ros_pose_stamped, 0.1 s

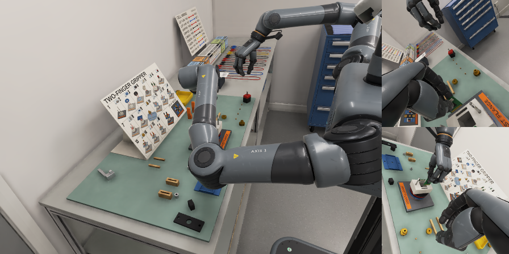R 477 -322 253, 0 0 -100, 71 71 0, 14, tips 17 32 124, 25 61 125, 6 62 125, -13 40 67. L 552 -113 171, -1 -10 -99, -8 99 -10, 0, tips 17 -38 123, 24 -55 124, 6 -54 124, -14 -42 57. Base. Camera 166 668 660, 45 -70 -55, -87 -48 -9
right_pose: {position: {x: 0.4773, y: -0.3224, z: 0.2532}, orientation: {x: -0.381, y: -0.924, z: -0.001, w: 0.002}}
right_gripper: {position: 0.0135}
right_thumb: {thumb_x: 0.0168, thumb_y: 0.0316, thumb_z: 0.1240}
right_index: {index_x: 0.0248, index_y: 0.0614, index_z: 0.1245}
right_middle: {middle_x: 0.0056, middle_y: 0.0619, middle_z: 0.1247}
right_ring: {ring_x: -0.0131, ring_y: 0.0401, ring_z: 0.0665}
left_pose: {position: {x: 0.5519, y: -0.1133, z: 0.1707}, orientation: {x: 0.038, y: -0.998, z: 0.052, w: 0.006}}
left_gripper: {position: 0.0000}
left_thumb: {thumb_x: 0.0170, thumb_y: -0.0385, thumb_z: 0.1229}
left_index: {index_x: 0.0242, index_y: -0.0548, index_z: 0.1244}
left_middle: {middle_x: 0.0056, middle_y: -0.0540, middle_z: 0.1241}
left_ring: {ring_x: -0.0135, ring_y: -0.0423, ring_z: 0.0570}
base: {forward: 0.0000, left: 0.0000, turn_left: 0.000}

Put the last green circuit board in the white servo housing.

right_pose: {position: {x: 0.4771, y: -0.3214, z: 0.2538}, orientation: {x: -0.381, y: -0.925, z: 0.000, w: 0.002}}
right_gripper: {position: 0.0137}
right_thumb: {thumb_x: 0.0168, thumb_y: 0.0314, thumb_z: 0.1240}
right_index: {index_x: 0.0245, index_y: 0.0615, index_z: 0.1246}
right_ring: {ring_x: -0.0132, ring_y: 0.0401, ring_z: 0.0666}
left_pose: {position: {x: 0.5526, y: -0.1133, z: 0.1556}, orientation: {x: 0.039, y: -0.998, z: 0.055, w: 0.004}}
left_gripper: {position: 0.0003}
left_thumb: {thumb_x: 0.0180, thumb_y: -0.0468, thumb_z: 0.1200}
left_index: {index_x: 0.0241, index_y: -0.0506, index_z: 0.1233}
left_middle: {middle_x: 0.0056, middle_y: -0.0500, middle_z: 0.1224}
left_ring: {ring_x: -0.0133, ring_y: -0.0415, ring_z: 0.0574}
